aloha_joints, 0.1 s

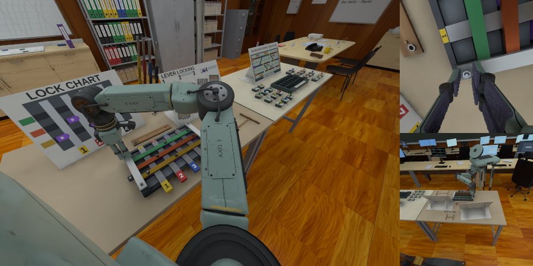R joints -19 110 -90 98 -70 87 155, 406 479 69, 0 0 -100, -63 -78 0, 19. Torso joints 619. Base. Camera 230 37 514, 65 32 -68, 44 -90 0
[-0.327, 1.920, -1.572, 1.713, -1.226, 1.524, 2.706, 0.16, 0.619, 0.000, 0.000, 0.000]

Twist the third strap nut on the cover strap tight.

[-0.327, 1.901, -1.555, 1.713, -1.244, 1.542, 2.495, 0.16, 0.619, 0.000, 0.000, 0.000]
